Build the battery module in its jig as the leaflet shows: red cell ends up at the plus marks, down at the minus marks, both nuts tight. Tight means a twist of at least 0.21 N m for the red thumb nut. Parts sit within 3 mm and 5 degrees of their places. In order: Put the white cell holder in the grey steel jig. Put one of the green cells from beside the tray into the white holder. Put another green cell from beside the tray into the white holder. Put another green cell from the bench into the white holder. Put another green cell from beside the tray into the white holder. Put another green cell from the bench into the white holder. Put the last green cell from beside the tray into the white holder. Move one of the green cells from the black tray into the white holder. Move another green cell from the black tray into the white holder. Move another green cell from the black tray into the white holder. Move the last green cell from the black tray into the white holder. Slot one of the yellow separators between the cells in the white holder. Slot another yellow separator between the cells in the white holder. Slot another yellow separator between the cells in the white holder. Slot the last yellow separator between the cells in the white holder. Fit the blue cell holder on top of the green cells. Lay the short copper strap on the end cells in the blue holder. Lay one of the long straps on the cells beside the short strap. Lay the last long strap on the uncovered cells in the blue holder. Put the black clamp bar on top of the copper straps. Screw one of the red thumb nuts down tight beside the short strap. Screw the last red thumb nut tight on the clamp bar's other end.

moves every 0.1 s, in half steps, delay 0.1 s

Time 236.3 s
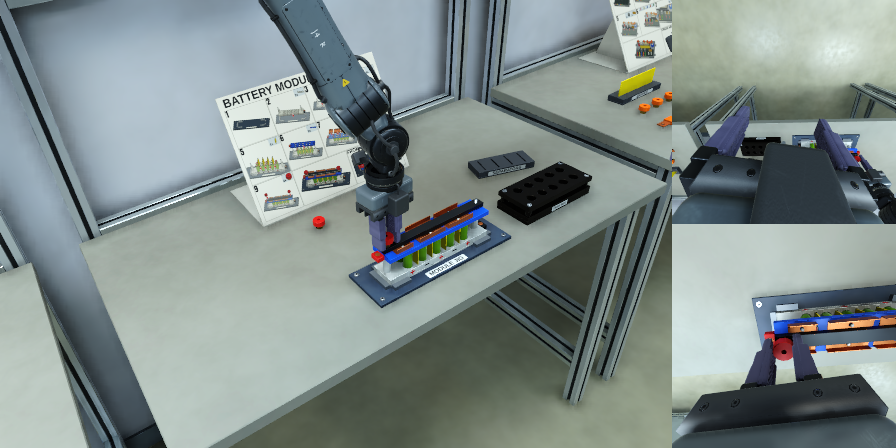C536 R510662457500600500584500554026e471526445 L624607427500600500407500465094e676485439

R499498503503602501500
R499498503503600501500
R499498503502600499500
R499498503502600499500
R499498503503600501500
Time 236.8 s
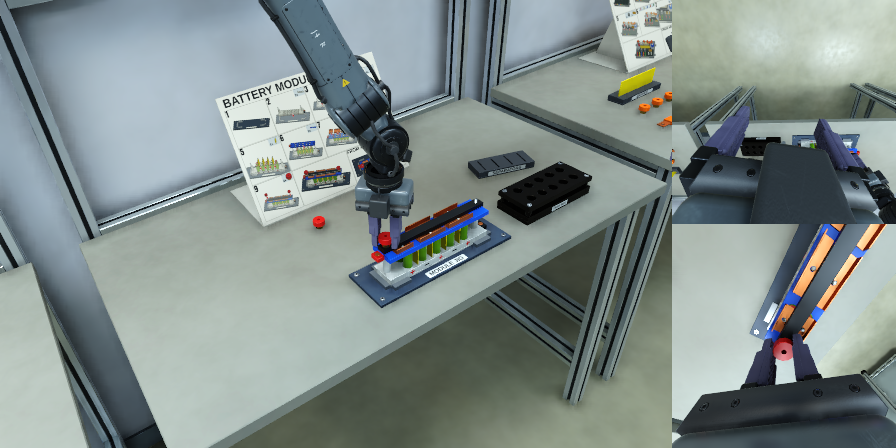C536 R510662457501600500592500461026e471526445 L624607427500600500407500465094e676485439

R499498503503594501500
R499498503502558499500
hold
R501498502503502501500
hold
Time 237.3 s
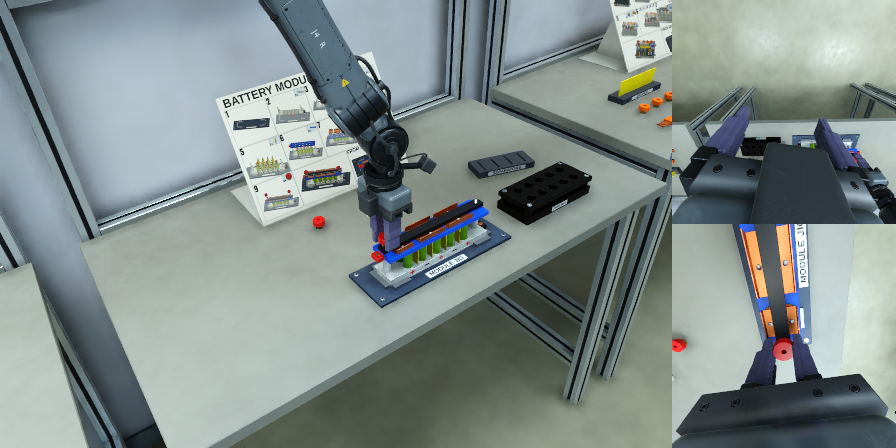C536 R510662457501600500558500419026e471526445 L624607427500600500407500465094e676485439

hold
hold
R499498503500496500510
R499498503500490500508
R501498502503484501500
R501498502503474501500
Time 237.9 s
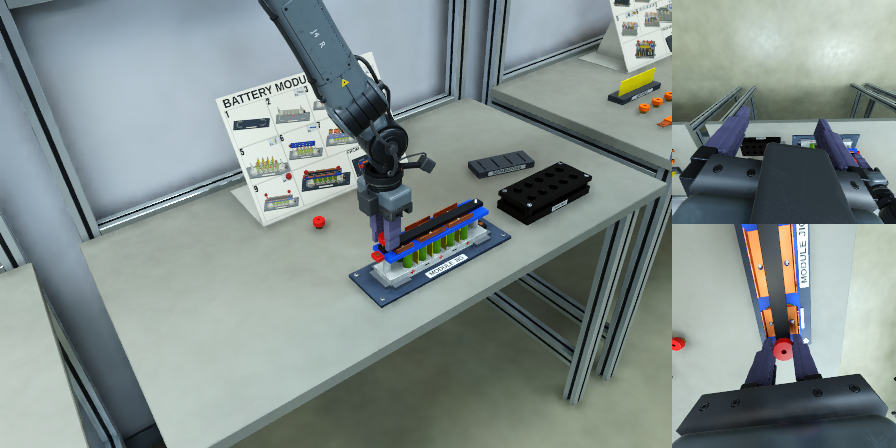C536 R510662457501600500561499421026e471526445 L624607427500600500406500465094e676485439

R501500497500442500500
R499500498499410498500
R500500500499398498500
R499500498500394500500
R500500500500394500500
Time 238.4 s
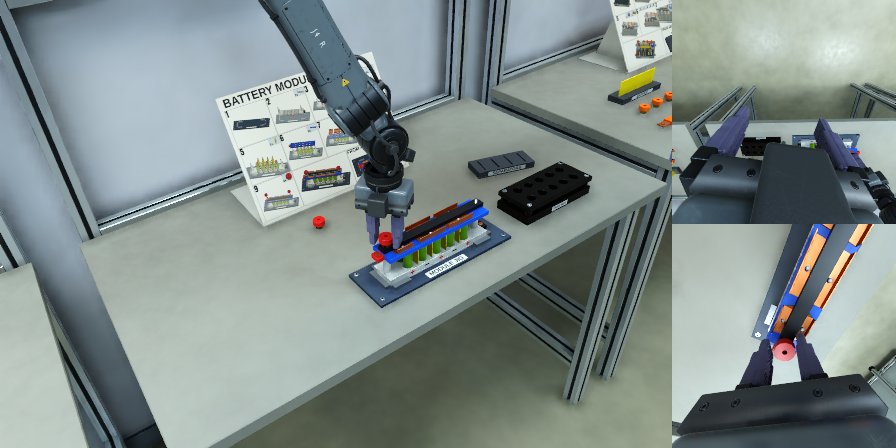C536 R510662458501600501596499472034e472526445 L624607427500600500406500465094e676485439

R500500500499394498500
R500500500499394498500
R500500500500394500500
R498500501500394500500
R501500502499394498500
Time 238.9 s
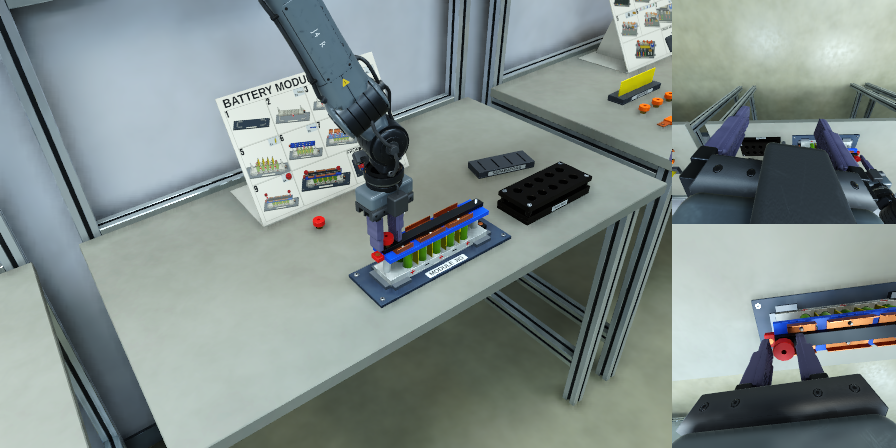C536 R510662457500600501574499568034e472526445 L624607427500600500406500465094e676485439

R500500500499394498500
R500500500500394500500
R500500500500394500500
R500500500499394498500
R500500500499394498500
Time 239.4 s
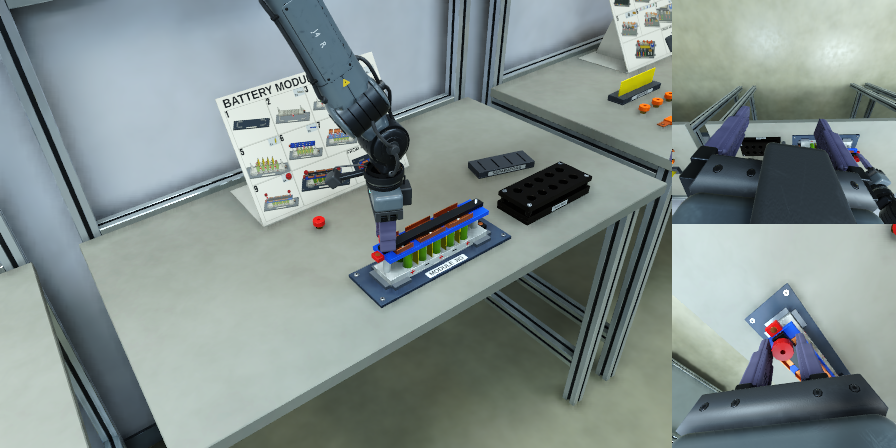C536 R510662458500600501480499598034e472526445 L624607427500600500406500465094e676485439

R499500498500394500500
R502500499500394500500
R500500500499394498500
R498500501499394498500
R498500501500394500500
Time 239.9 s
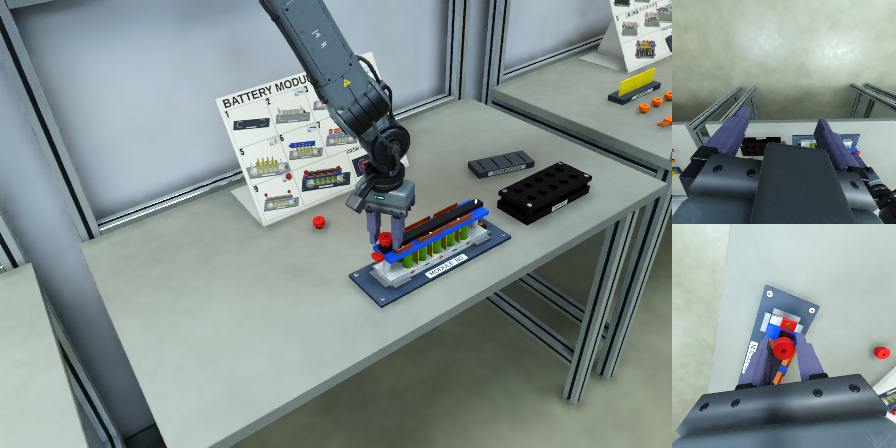C536 R510662458500600501406500534034e472526445 L624607427500600500407500465094e676485439

R500500500500394500500
R500500500501394497500
R500500500501394497500
R500500500499394498500
R502500499499394498500
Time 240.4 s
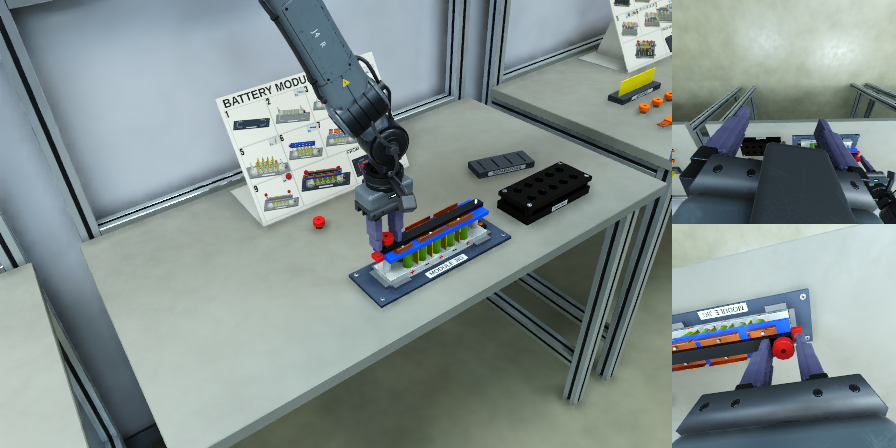C536 R510662458500600501422501437034e472526445 L624607427500600500406500465094e676485439

R502500499499394498500
R500500500499394498500
R500500500500402500500
R500500500500440500500
R500500500500480500500
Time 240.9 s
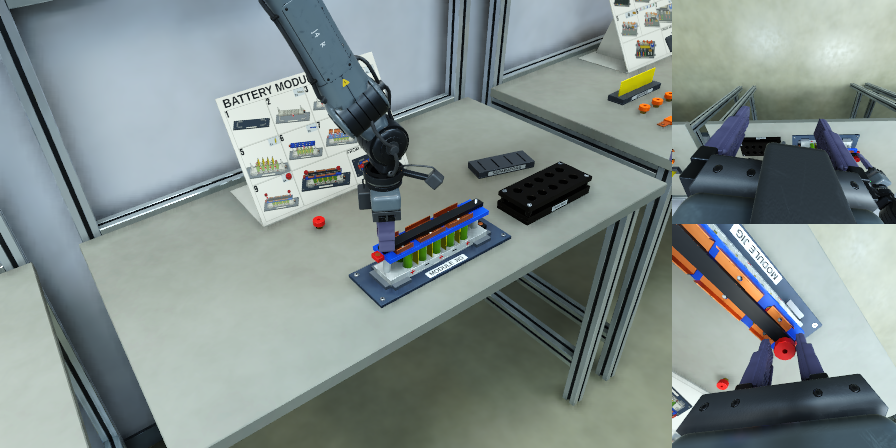C536 R510662457500600501511501401034e472526445 L624607427500600500406500465094e676485439

hold
hold
R500500500500506500483
R500500500500510500500
R500500500500514500500
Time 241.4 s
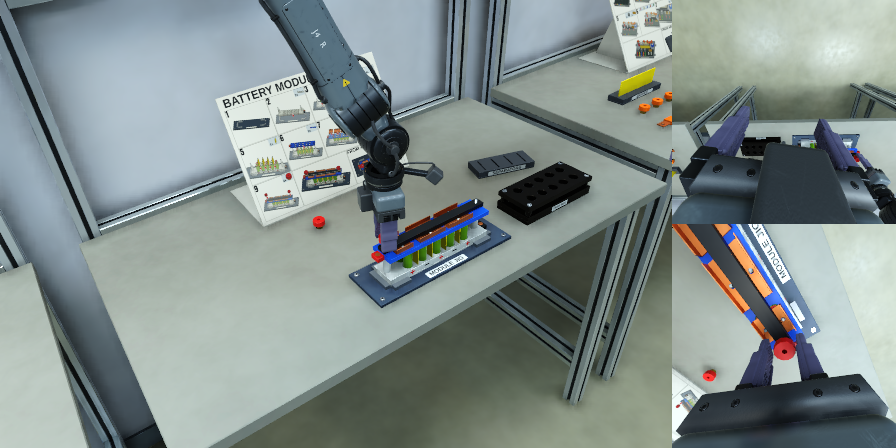C536 R510662457500600501518501402034e472526445 L624607427500600500406500465094e676485439

R500500500500524500500
R501500502500554500500
R501500502501586502500
R501500502501600502500
R501500502501600502500
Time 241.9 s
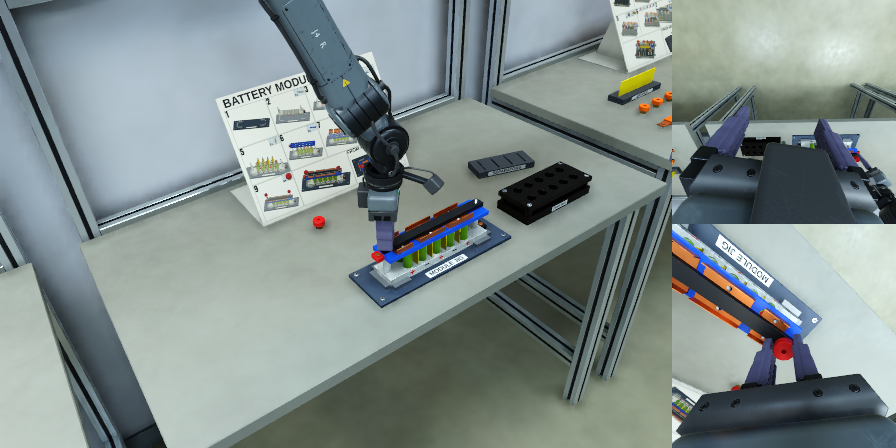C536 R510662457500600501475501403026e472526445 L624607427500600500406500465094e676485439

R501498502501600502500
R501498502501600502500
R501498502501600502500
R499498503501600502500
R499498503501602502500
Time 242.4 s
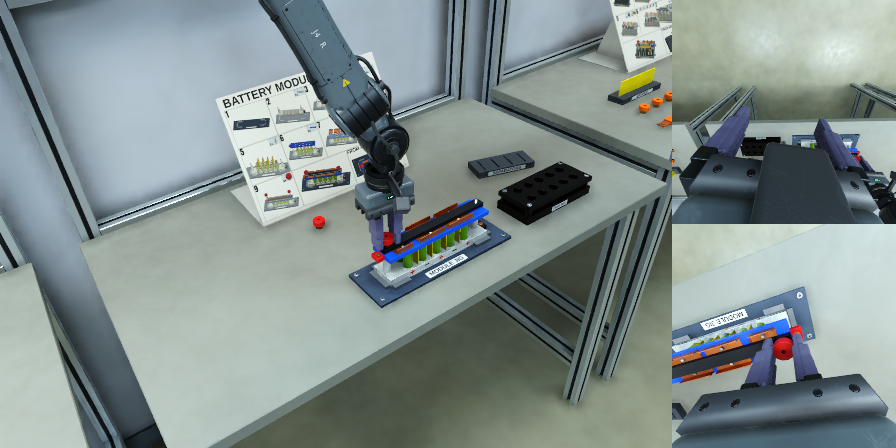C536 R510662457500600501406501465026e472526445 L624607427500600500406500465094e676485439

R499498503503602501500
R499498503503600501500
R499498503501600502500
R499498503501600502500
R499498503503600501500
